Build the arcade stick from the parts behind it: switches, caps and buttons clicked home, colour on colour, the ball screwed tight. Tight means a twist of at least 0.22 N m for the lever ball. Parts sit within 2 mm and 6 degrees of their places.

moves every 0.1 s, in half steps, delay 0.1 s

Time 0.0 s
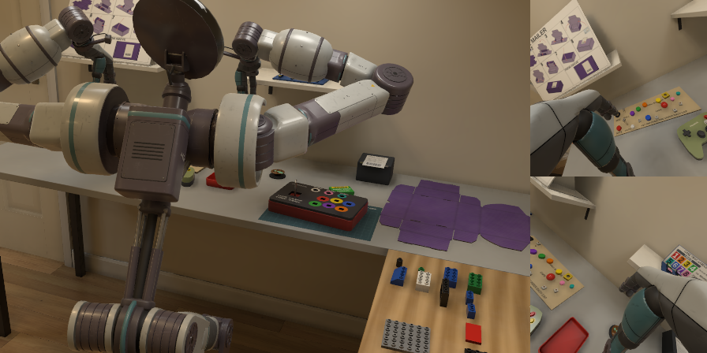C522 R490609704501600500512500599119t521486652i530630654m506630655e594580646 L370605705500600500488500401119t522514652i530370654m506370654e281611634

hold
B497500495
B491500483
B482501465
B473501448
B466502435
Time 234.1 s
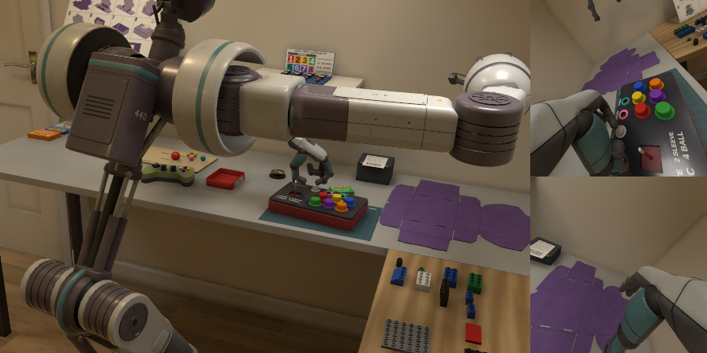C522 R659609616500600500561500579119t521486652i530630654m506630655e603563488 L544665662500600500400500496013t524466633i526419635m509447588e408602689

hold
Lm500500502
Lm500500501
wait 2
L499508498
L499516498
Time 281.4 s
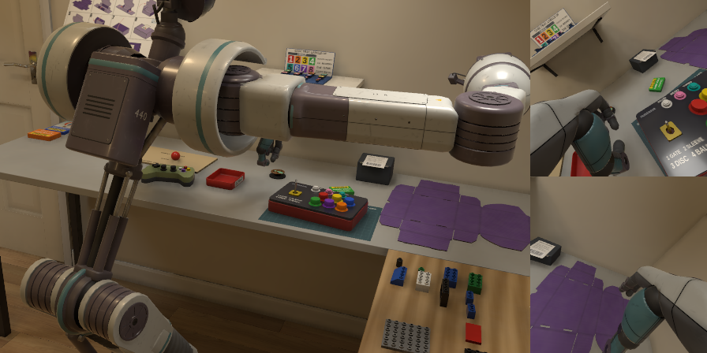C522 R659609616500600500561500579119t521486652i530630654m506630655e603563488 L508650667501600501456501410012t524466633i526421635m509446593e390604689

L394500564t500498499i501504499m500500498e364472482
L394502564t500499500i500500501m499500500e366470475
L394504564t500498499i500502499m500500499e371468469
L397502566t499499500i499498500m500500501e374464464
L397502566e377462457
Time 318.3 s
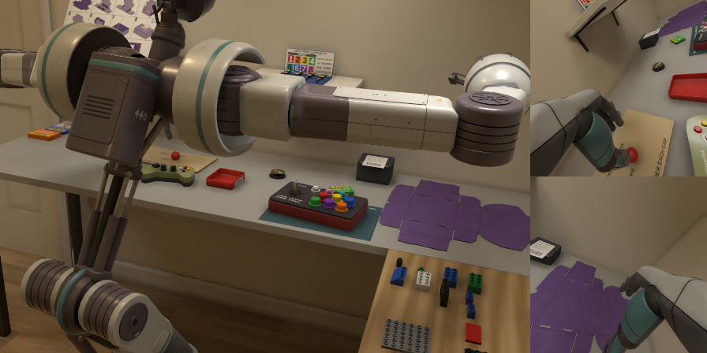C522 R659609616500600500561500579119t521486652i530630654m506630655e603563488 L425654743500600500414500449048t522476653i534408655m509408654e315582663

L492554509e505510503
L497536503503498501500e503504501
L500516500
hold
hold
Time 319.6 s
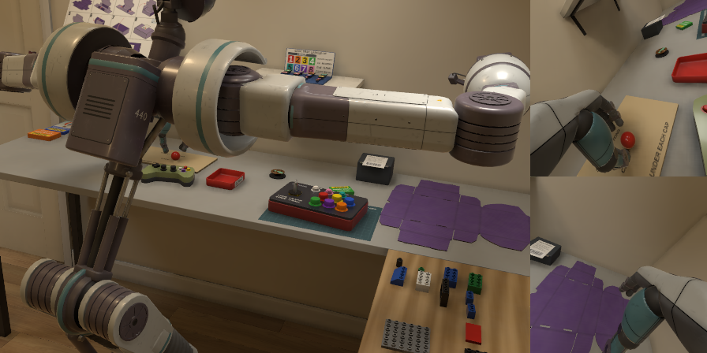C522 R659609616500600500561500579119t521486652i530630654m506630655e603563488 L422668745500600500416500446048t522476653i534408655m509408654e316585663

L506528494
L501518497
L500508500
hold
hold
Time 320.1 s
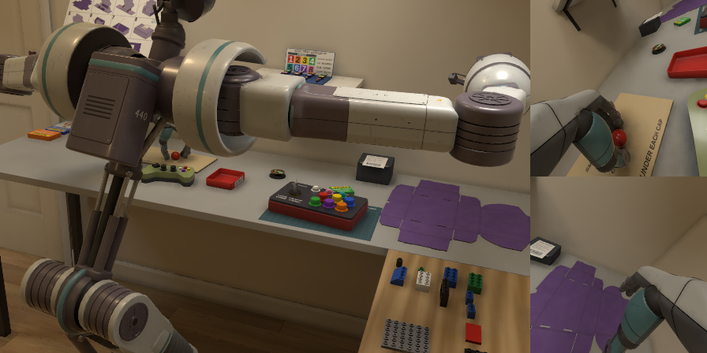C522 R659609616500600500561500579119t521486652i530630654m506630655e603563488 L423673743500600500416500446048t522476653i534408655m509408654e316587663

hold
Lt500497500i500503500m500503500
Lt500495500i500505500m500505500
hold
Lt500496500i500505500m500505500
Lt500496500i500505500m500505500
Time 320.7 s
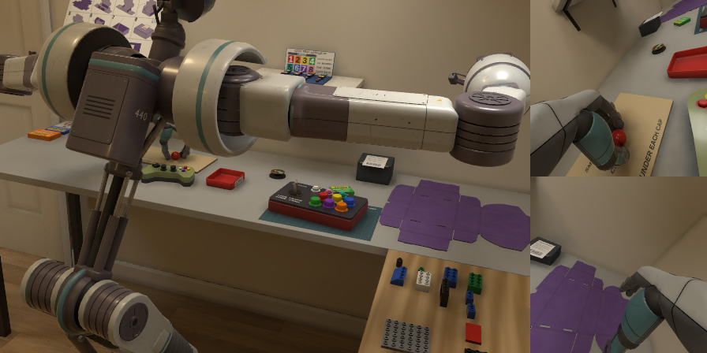C522 R659609616500600500561500579119t521486652i530630654m506630655e603563488 L423673743500600500416500446039t522472653i534412654m509412654e316587663

Lt499496500i500505500
Lt499496500i500505500m500505500
Lt500496500i500505500m500504500
Lt500495500i500505500m500505500
Lt500499500i500501500m500501500
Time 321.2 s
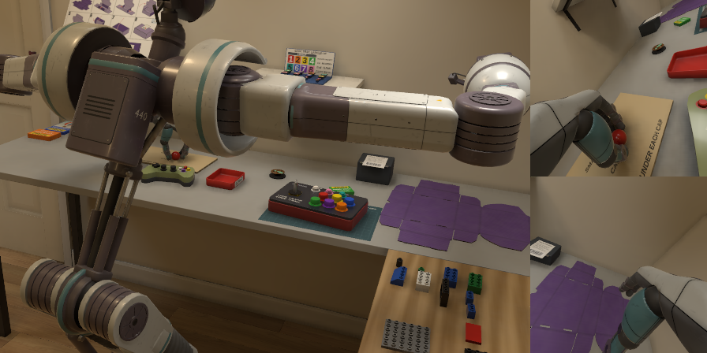C522 R659609616500600500561500579119t521486652i530630654m506630655e603563488 L423673743500600500416500446028t521467654i534420655m509419655e316587663

Lt501492498i499503499m500503499
Lt501485496i499506498m500506497
Lt502480494i499508497m500508496
hold
L500496500t502481495i498510498m499510497
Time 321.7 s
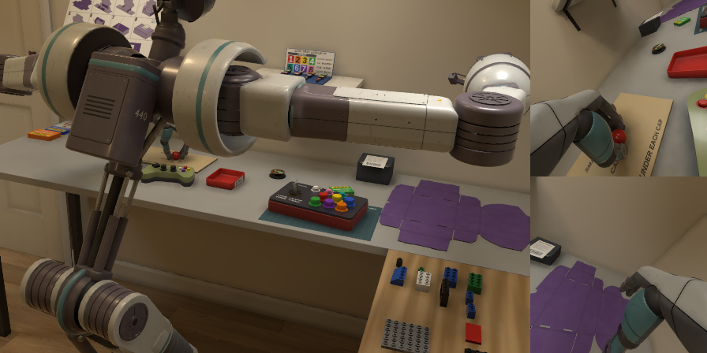C522 R659609616500600500561500579119t521486652i530630654m506630655e603563488 L423673743500600500416500446024t521465653i534420654m509419654e316587663

L500486500i498510498
L500470500t501482495
L501450497
L506430494
L515412487
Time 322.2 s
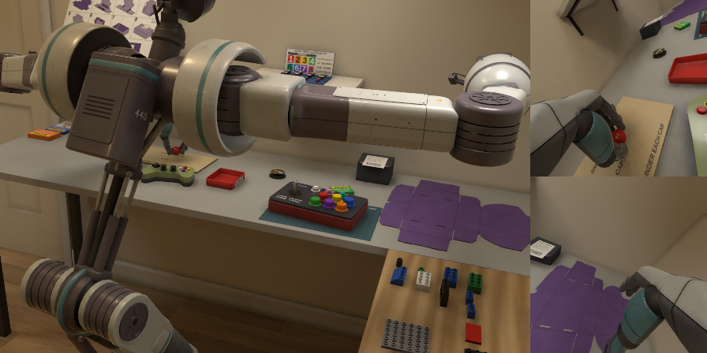C522 R659609616500600500561500579119t521486652i530630654m506630655e603563488 L424667743500600500416500446024t521465653i534420655m509420655e315585663

L533410471
L557420453
L575444439e516490516
L587468429e524500522
L592488425e531510526
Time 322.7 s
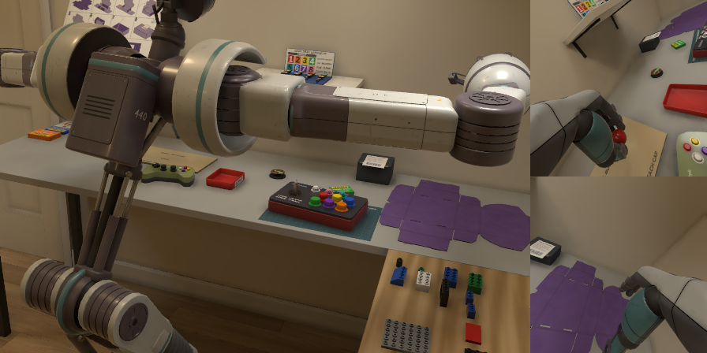C522 R659609616500600500561500579119t521486652i530630654m506630655e603563488 L436648733500600501416500446024t521465653i534420655m509420655e315581663

L593500423e539520530
L592500425e544520532
L591500423
L593498423
L593500423
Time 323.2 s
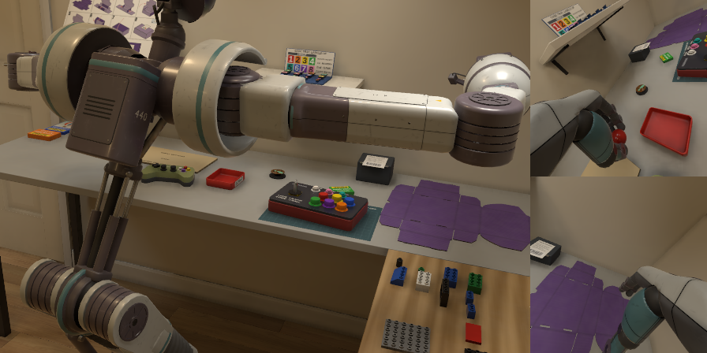C522 R659609616500600500561500579119t521486652i530630654m506630655e603563488 L458647714500600500416500446024t521465653i534420655m509420655e325585670

L594502425
L593502423e577528539
L593500423e583526539
L591498423e587528536
L591500423e594534533
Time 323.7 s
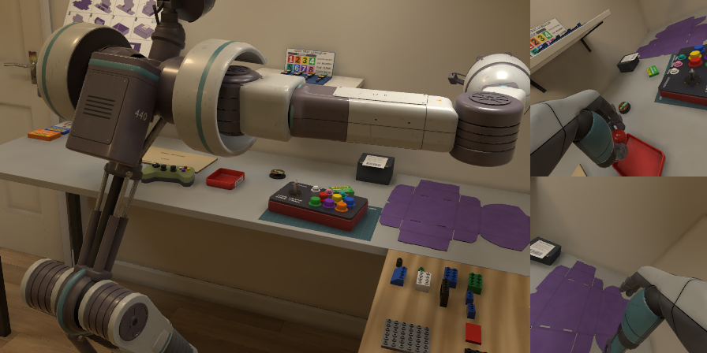C522 R659609616500600500561500579119t521486652i530630654m506630655e603563488 L481647694500600500416500446024t521465653i534420655m509420655e342593680

L593500423e600532532
L593500423e605532528
L593500423e612530524
L593500423e615530519
L593500423e617528514
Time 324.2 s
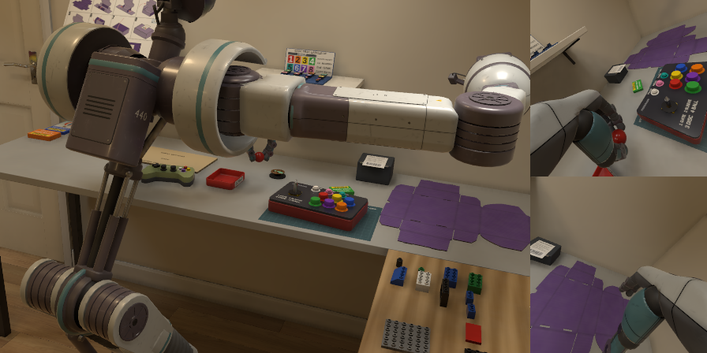C522 R659609616500600500561500579119t521486652i530630654m506630655e603563488 L504647675500600500416500446024t521465653i534420655m509420655e367601687

L591500423e620524509
L589502424e620522502
L582504433e610520497
L570504442
L549510457
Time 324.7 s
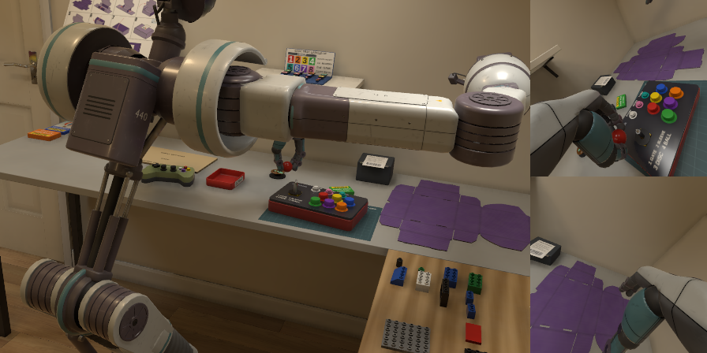C522 R659609616500600500561500579119t521486652i530630654m506630655e603563488 L526648657500600500416500446024t521465653i534420655m509420655e396607688

L531512471
L515510487
L505504496500500500500
hold
L500500500
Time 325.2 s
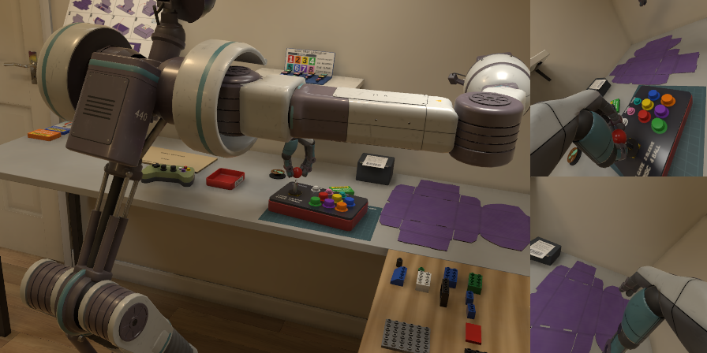C522 R659609616500600500561500579119t521486652i530630654m506630655e603563488 L532650652500600500416500446024t521465653i534420655m509420655e406610687

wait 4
L500502500
L498504501
L498508501
L500510500
L500514500
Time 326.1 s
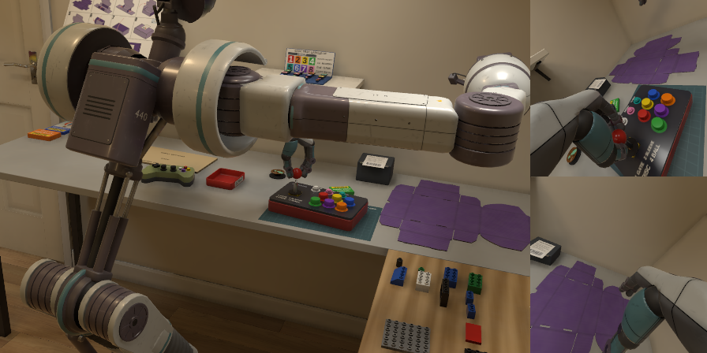C522 R659609616500600500561500579119t521486652i530630654m506630655e603563488 L532651652500600500416500446024t521465653i534420655m509420655e406611687

L500514500
L500514500
L500510500
L500506500
hold
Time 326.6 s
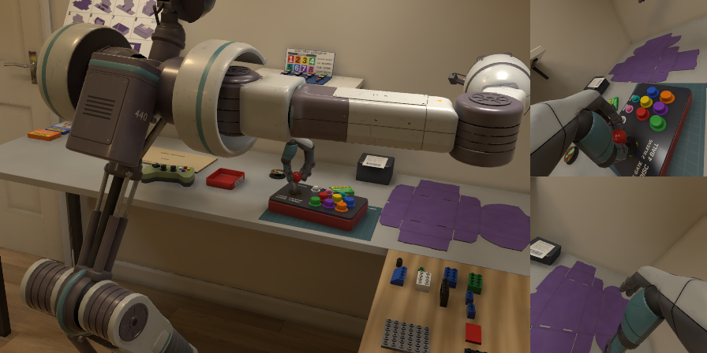C522 R659609616500600500561500579119t521486652i530630654m506630655e603563488 L532653652500600500416500446024t521465653i533421655m509420654e405612686

hold
L500504500501538502500e474474512
L498506501501578502500
L499504503499598503500
L499504503496592501500e472448519
L499504503496588501500e490434522
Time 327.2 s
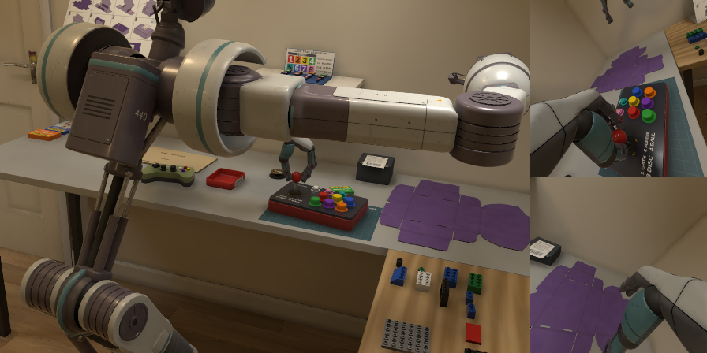C522 R659609616500600500561500579119t521486652i530630654m506630655e603563488 L532654652500600501401500484024t521465653i533421655m508420654e400606689

L499504503498584501500e510406526
L499504503498580501500e526414521
L499502503498576501500
L501502502496576501500
L501502502497582503500e556518491
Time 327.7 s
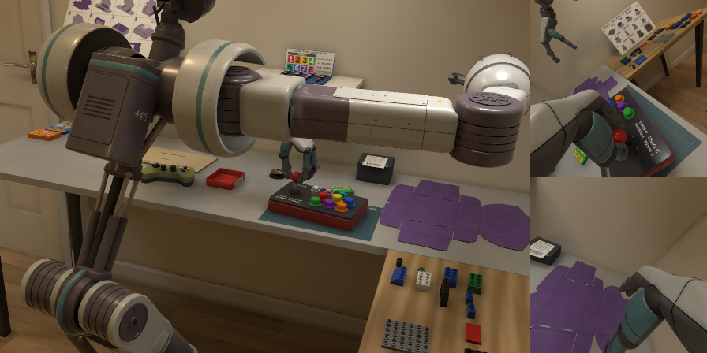C522 R659609615500600500561500579119t521486652i530630654m506630655e603563488 L532654652501600501415500552024t521465653i533421655m508420654e402589693

L501502502499588503500
L503502501501596502500e586508486
L503502501501606502500
L503502501501618502500e624488476
L503502501501624504500t500482495i499510496
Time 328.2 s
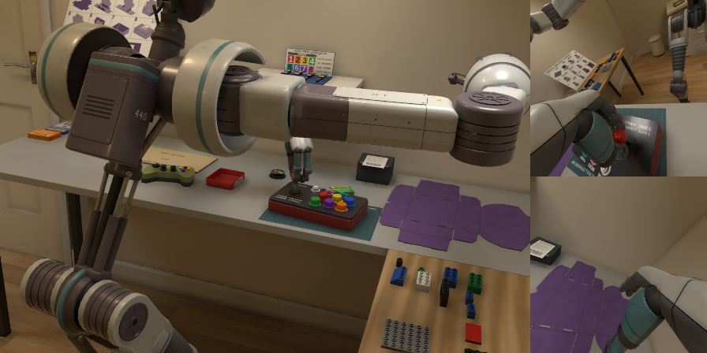C522 R659609616500600500561500579119t521486652i530630654m506630655e603563488 L532654652501600500475500597024t522465653i534421655m508420654e420593690

L504500501501614504500e618474467
L504500499501570504500
L502500499
hold
hold
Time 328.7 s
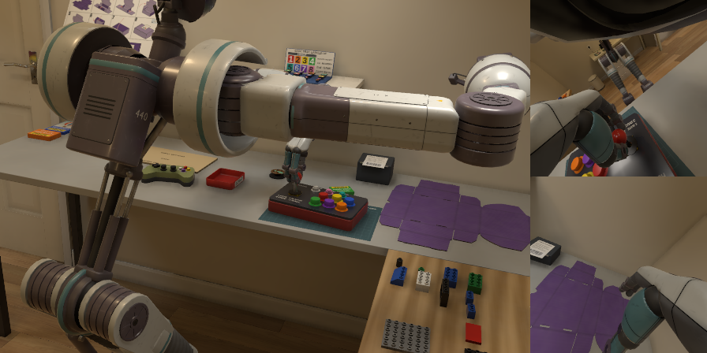C522 R659609616500600500561500579119t521486652i530630654m506630655e603563489 L532654652501600499545500589024t522465653i534421654m508421654e440589685

L502500499501502502500t500484496i498509498m500508497
Lt500493499i499504499m500504499
Lt500501500i500500499m500500501
Li500499500m500499500
hold
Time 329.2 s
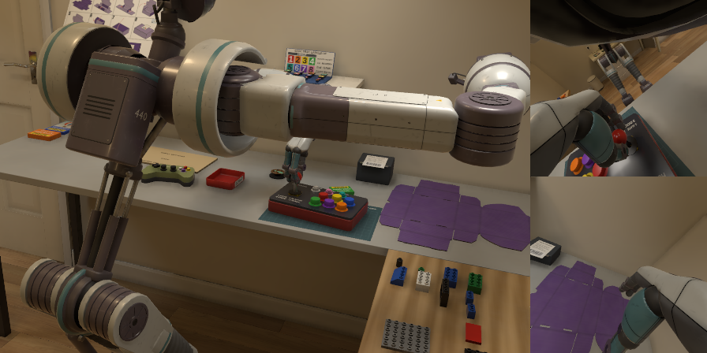C522 R659609616500600500561500579119t521486652i530630654m506630655e603563488 L532654652500600500546500589026t522466653i534420654m509420655e441589684

Lt499500499i500499500m500499499
Lt499501500i500498500m500498500
Lt499505500i500494500m500493500
Lt499507500i500493500m500492500
Lt500505500m500495500
Lt500501500
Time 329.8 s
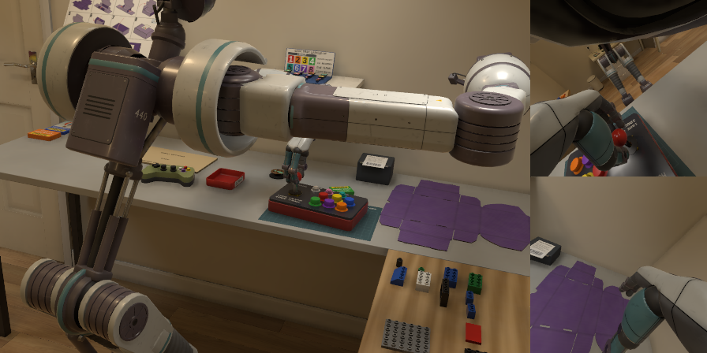C522 R659609616500600500561500579119t521486652i530630654m506630655e603563488 L532654652500600500546500589040t521473653i534413654m509412654e441589684

Li499500500
Li499500500
hold
L500500500500498500500
L498500501503466497500
L497498499509422495500e422504526
L496498499513392496500
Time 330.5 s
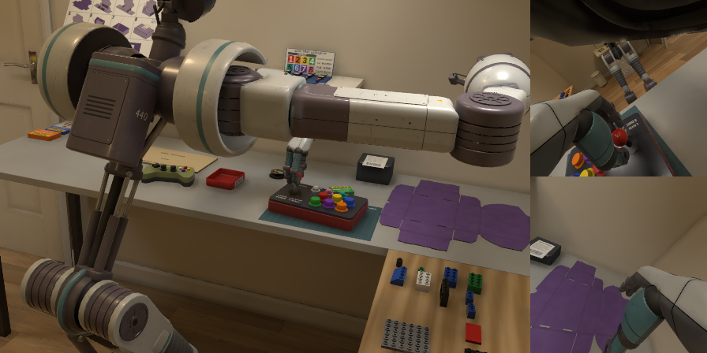C522 R659609616500600500561500579119t521486652i530630654m506630655e603563488 L532654652500600502533498594041t521473653i533411654m509411654e439589685

L497496497513384496500e394492531
L499500496511390496500e408472529
L501500497510400499500
L503500497508408500500e447456517
L503502497509414501500
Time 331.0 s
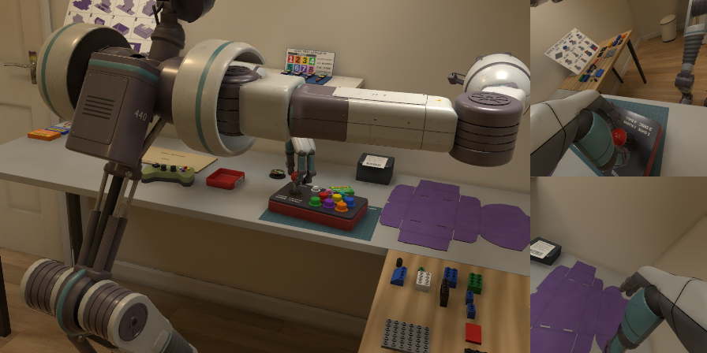C522 R659609616500600500561500579119t521486652i530630654m506630655e603563488 L532654652494599512446486583041t521473653i533411654m509411654e418585692

L502498499507416502500
L502500499508418504500e494452506
L504500499506418505500
L506500500506418506500e515462502
L504502501504416507500
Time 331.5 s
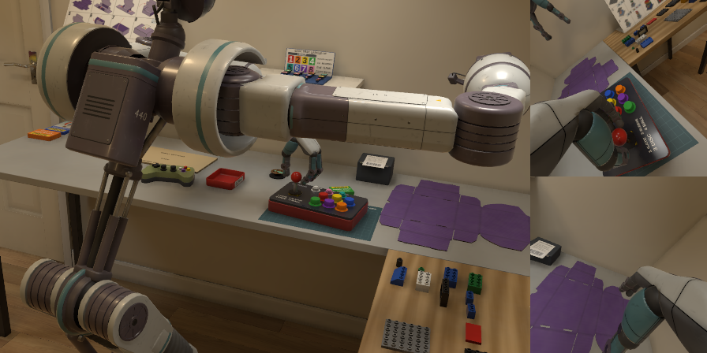C522 R659609616500600500561500579119t521486652i530630654m506630655e603563488 L532654652482598510408480533041t521473653i533411654m509411654e414574694

L503500503502412508500
L503500503501406510500
L502500506499396511500e545500490
L502500506497388511500
L500500508495382512500e550508486
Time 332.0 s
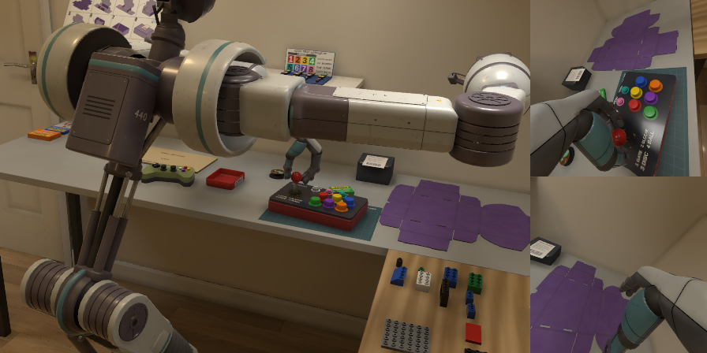C522 R659609616500600500561500579119t521486652i530630654m506630655e603563488 L532654652473595488418470451041t521473653i533411654m509411654e421573693

L497502505493380513500e546520488
L495500506490380509500
L493502504490380507500e522534491
L491502505487382504500e512536492
L490500503486382502500e500540494
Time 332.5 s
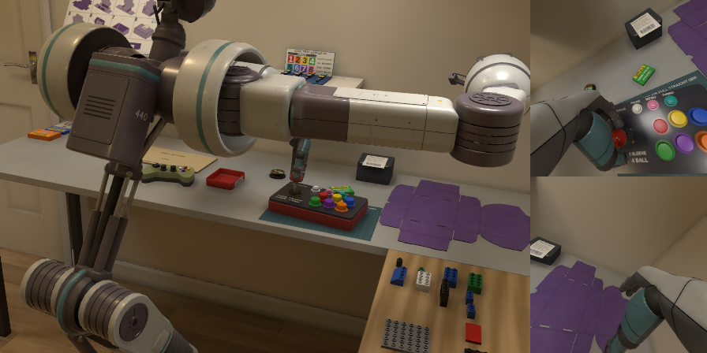C522 R659609616500600500561500579119t521486652i530630654m506630655e603563488 L532654652494591459501459409041t521473653i533411654m509411654e429578690

L490502501490410501500e494538495
L496500499496454501500e499518498
L499502498499488503500
hold
hold
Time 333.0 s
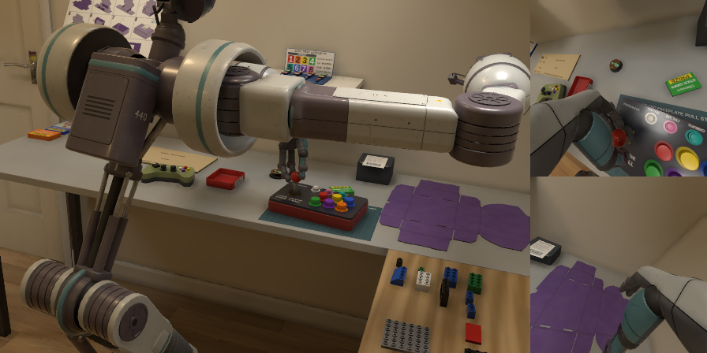C522 R659609616500600500561500579119t521486652i530630654m506630655e603563488 L532654653515589456546455424041t521473653i533411654m509411654e429585690

Lt500498500i500501500m500502500
Lt500495500i500504500m500505500
hold
Lt500496500i500504500m501505500
Lt500496500i500504500m501505500
Li500504500m500505500
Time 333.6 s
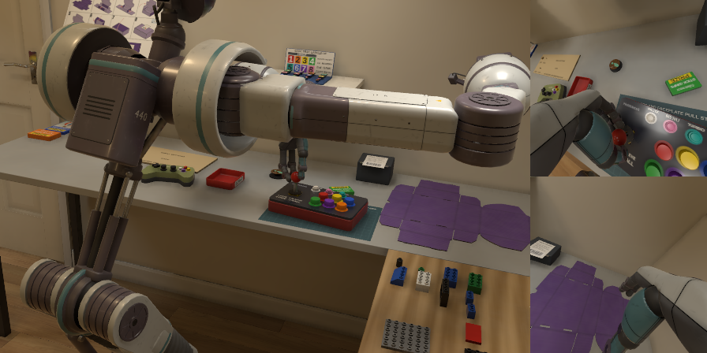C522 R659609616500600500561500579119t521486652i530630654m506630655e603563488 L532654653515589456546455423032t521468653i533415654m509416654e429584690

Lt500499500i500504500m499500500
L500500500i500499500m500501499
Lt501492498i500502499m500505498
Lt501485496i499505498m500508497
L500500500500510500500t501487497
L504500501500550500500i499505499
L509500501500594500500t501488497e503472503
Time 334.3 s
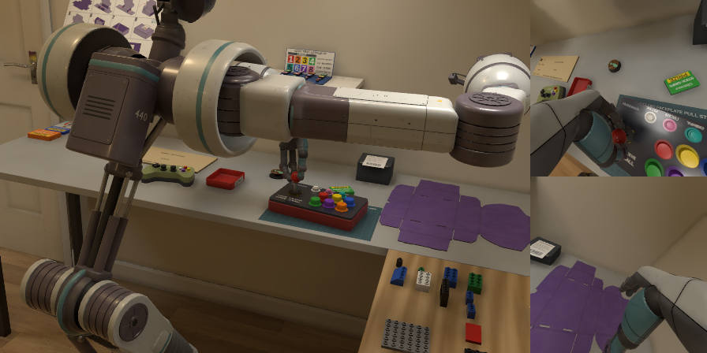C522 R659609616500600500561500579119t521486652i530630654m506630655e603563488 L532654652513589456542455421026t522465653i533419654m509419654e429584690

L512500498500618500500t500487497e503464503
L511498496500622500500t500485496i500506498m500508497e503466503
L509500495498622501500t500484495i499507498m500509497e501476502
L508500493498622501500t501483495e501480502
L508498491500622500500e499482503
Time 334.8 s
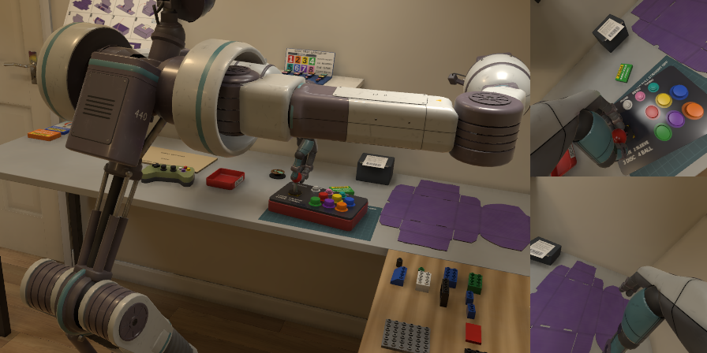C522 R659609616500600500561500579119t521486652i530630654m506630655e603563488 L533654652469588465456454423025t522464653i533419654m509419654e430578690

L505500490499622498500e499488503
L503500491497620499500e496492501
L501498489498618501500e496492501
L499500490498618501500e498494501
L497500490498616501500e498500501
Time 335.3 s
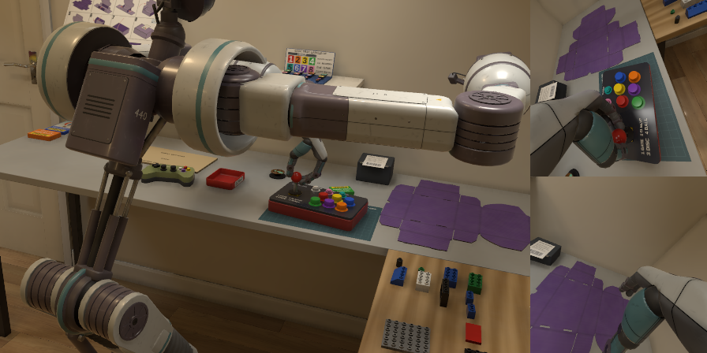C522 R659609616500600500561500579119t521486652i530630654m506630655e603563488 L533654652455589510411454499025t522465653i533419654m509419654e431574690

L495498491498614501500e498500501
L493500492499612503500e500502500
L492500494499612503500t499483495e502502499
L490500495499612503500e500502500
L489500497499612503500e500502500
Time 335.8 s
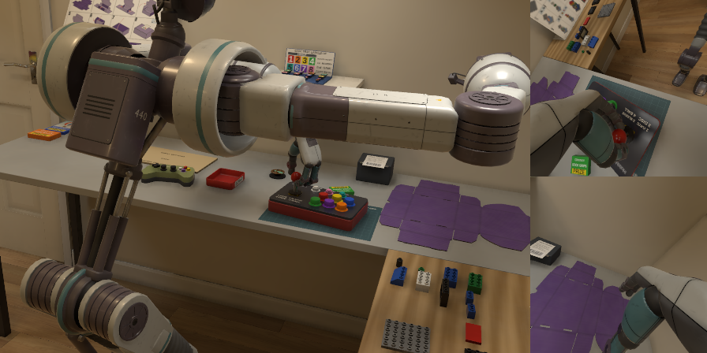C522 R659609616500600500561500579119t521486652i530630654m506630655e603563488 L532654651483589543449454573025t523465653i533419654m509420654e430574690

L489500499499614504500e504502499
L490500501499616504500e504502499
L490500503499618504500e504498499
L491500505501616502500e504496499
L492500507501616502500e506492498
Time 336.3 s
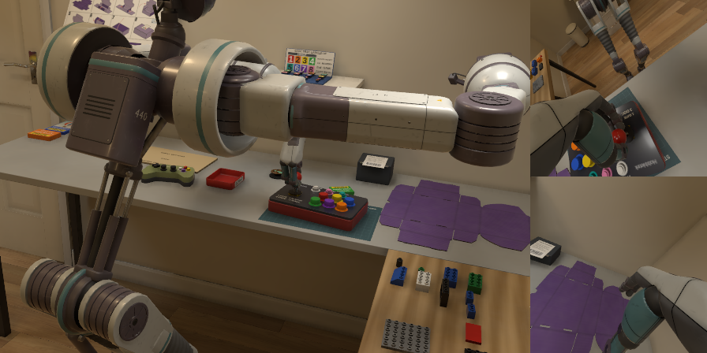C522 R659609616500600500561500579119t521486652i530630654m506630655e603563488 L532654652527589538534454582025t522465653i533419654m509420654e430574691

L494500508501618504500e506488500
L497500509501620504500e508484500
L499500509501608502500e508484500
L498498507501566502500e504488499
hold
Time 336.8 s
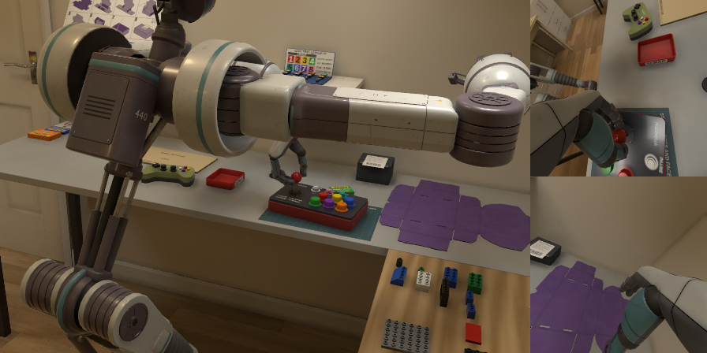C522 R659609616500600500561500579119t521486652i530630654m506630655e603563488 L532654652547588499587454519025t522464653i533419654m509419654e430571691

Lt498483496
hold
L500500500502500499500t498485496i500506499m499508497
Lt500493498i500503499m500504499
Lt501500500i499500500m501500500
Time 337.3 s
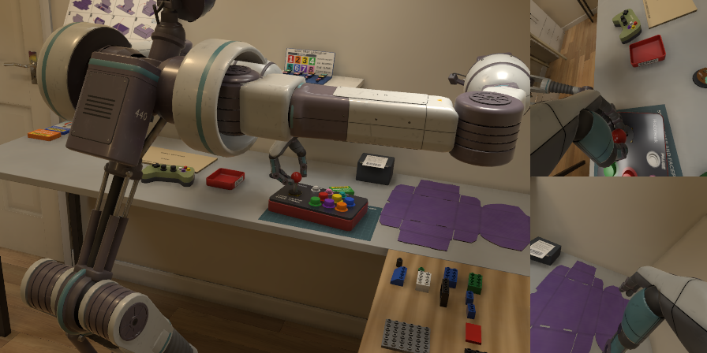C522 R659609616500600500561500579119t521486652i530630654m506630655e603563488 L532654652546589498588454515025t522465653i534419654m509419654e431571690

Lt501500500i499499500m500499500
L500500500t500501500i500499500m500499500
Li500499500m500499500
Lt500502500i500498500m500498500
Lt500505500i500494500m500493500
Lt499506500i500493500
Lt499504500i500496500m500496500
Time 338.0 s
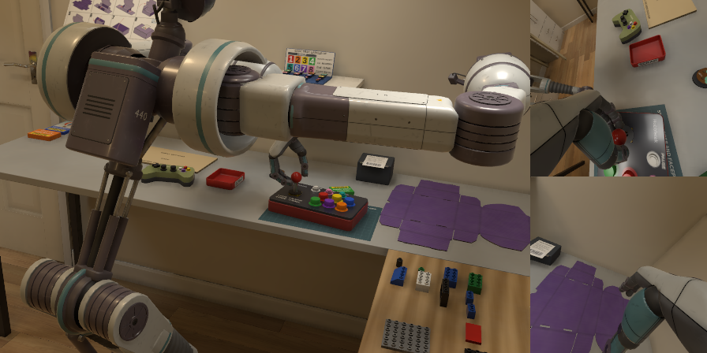C522 R659609616500600500561500579119t521486652i530630654m506630655e603563488 L532654652546589498588454515036t522470653i533414654m509413655e431571690

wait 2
L500500500500498500500
L499500498500466500500
L500500494500422500500e498512501
L501500489500390500500
L505500488500382500500e498510501
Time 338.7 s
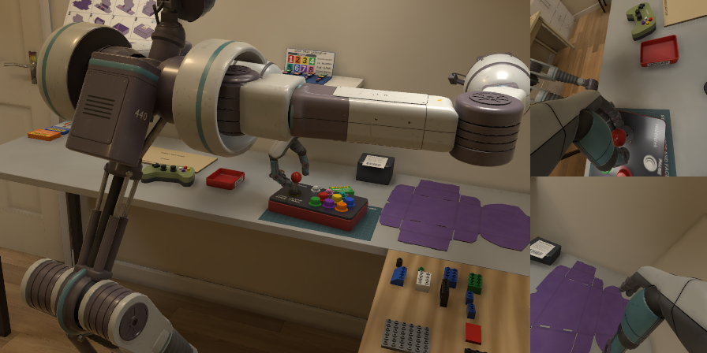C522 R659609616500600500561500579119t521486652i530630654m506630655e603563488 L532654652545589510582454535041t521473653i533411654m509411655e430572691

L505500490499382498500e498504501
L508500493499384498500
L509500495499384498500
L510500497499384498500e497506499
L510500499499384498500e498496501
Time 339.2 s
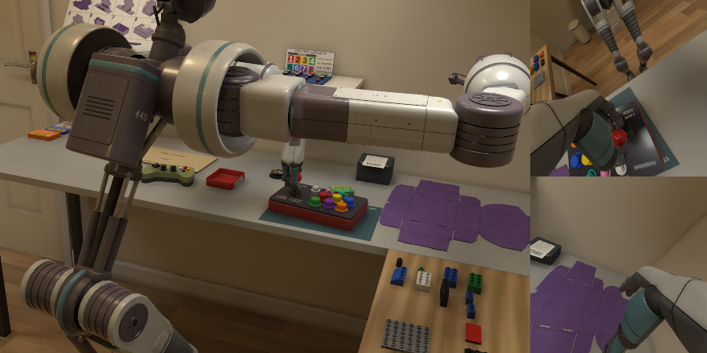C522 R659609616500600500561500579119t521486652i530630654m506630655e603564488 L532654651516589544513454588041t521473653i533411654m509411655e431574690

L509500501499386498500e498494501
L509502501499388498500e498498501
L510500505501388497500e498498501
L508500506501388497500e498500501
L505502509501388497500e498502501
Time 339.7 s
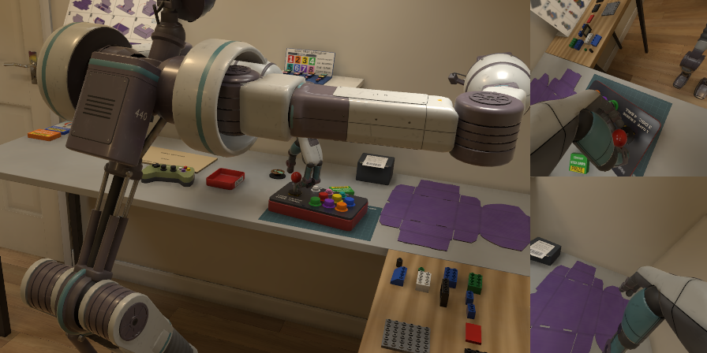C522 R659609616500600500561500579119t521486652i530630654m506630655e603563488 L532654651476589540440454566041t521473653i533411654m509411655e431573690

L505500509501386497500e496500501
L503502510501384497500e498502501
L501500510501382497500e498506501
L499500511502382499500e498506501
L497500511500380500500e497512499
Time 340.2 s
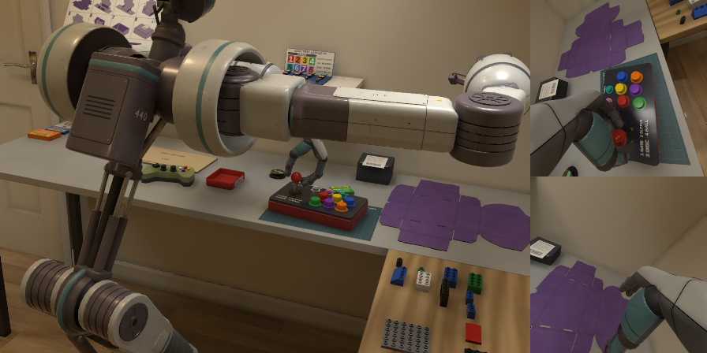C522 R659609616500600500561500579119t521486652i530630654m506630655e603563488 L533654652454589497414454477041t521473653i533411654m509411655e431574690

L495500510502378499500e497514499
L492500509502378499500e497516499
L491502505502378499500e497522499
L490500503502378499500e497524499
L488500502500378500500e499530496
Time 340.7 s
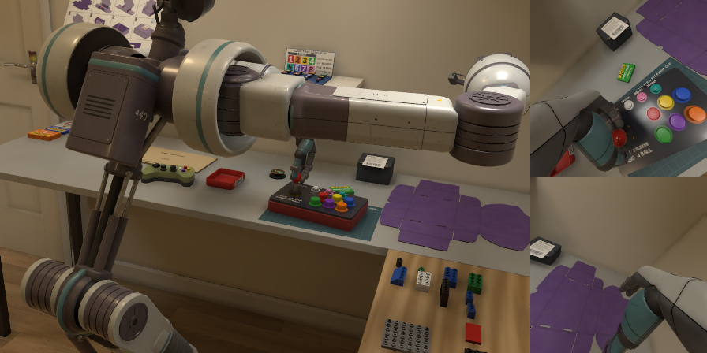C522 R659609616500600500561500579119t521486652i530630654m506630655e603563488 L533654652480589458477454414041t521473653i533411654m509411655e430578690

L489502499501382502500e499532496
L493500498501416502500e503524495
L497502497501462502500
hold
hold
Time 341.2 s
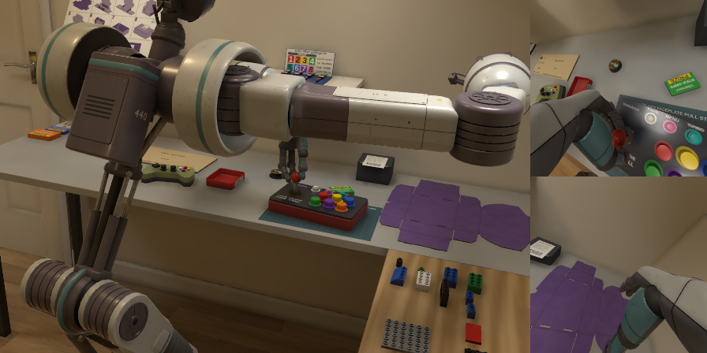C522 R659609616500600500561500579119t521486652i530630654m506630655e603563488 L532654653516589456546454424041t521473653i533411654m509411655e429584690

hold
Lt500496500i500501501m500503500
Lt500494500i500503501m500505500
Li500504500m500505500
Lt500496500i500506500m500505500
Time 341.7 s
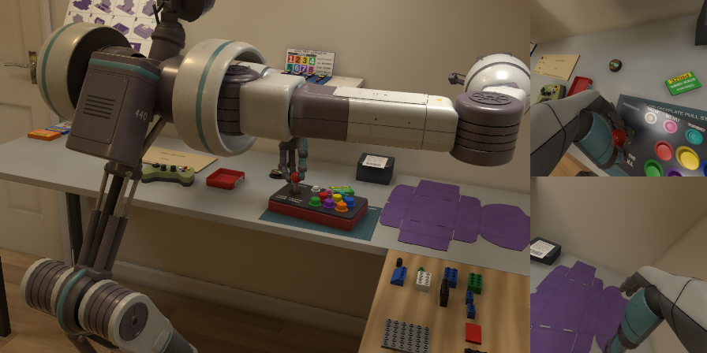C522 R659609616500600500561500579119t521486652i530630654m506630655e603563488 L532654653515589456545454423036t522469653i533412655m509414655e429584690

Lt500499500i500506500m500505500
Lt500501500i500505500m500505500
Lt499500500i500501500m500501500
Lt500493499i500503499m500503499
Lt501485496i500506498m499506497
Lt502480494i499509497m499509496
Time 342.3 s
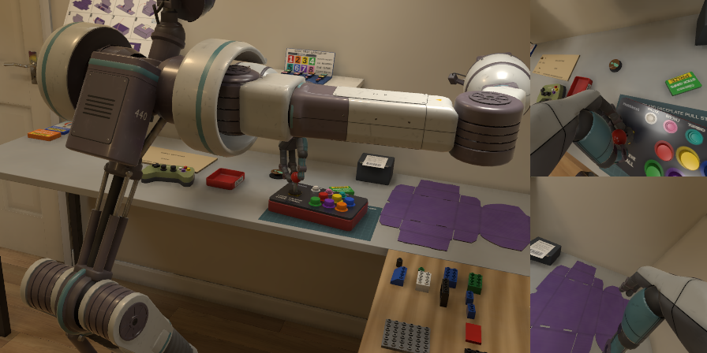C522 R659609616500600500561500579119t521486652i530630654m506630655e603563488 L532654653515589456545454423027t521467653i534419655m509419655e429584690

L502500499500516500500t502482495
L504498501500560500500t502482496i499509498m500510497e503480503
L509498501500600500500
L513498500500620500500e505466503
L511500496500622500500e505466503
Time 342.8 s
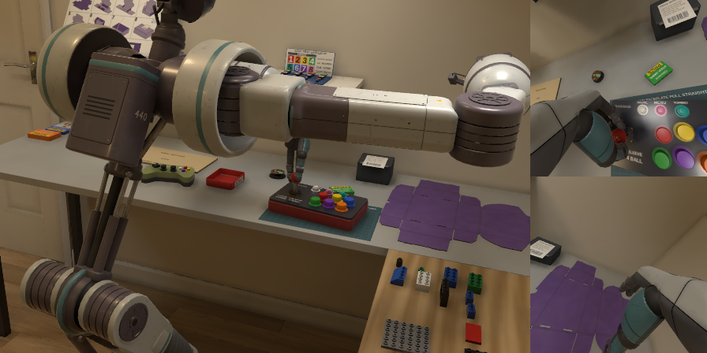C522 R659609616500600500561500579119t521486652i530630654m506630655e603563488 L532654652494589454506454411025t522465653i534420655m509420655e430581690

L511500495500622500500e503474501
L508500493498622501500e501482502
L508500491498622501500e501484502
L505500490498622501500e499488503
L503500489500620500500e498492501
